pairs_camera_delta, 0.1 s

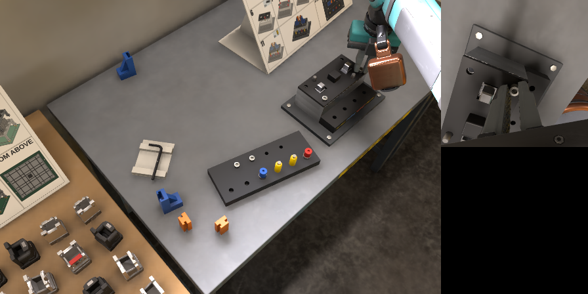R 355 -201 997, 1 55 84, 98 16 -11, 12. Camera 823, 0 -54 -84

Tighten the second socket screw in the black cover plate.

position x=+0 y=+0 z=+0 rotation rx=+0.3 ry=+15.2 rz=+23.4 grip=-12
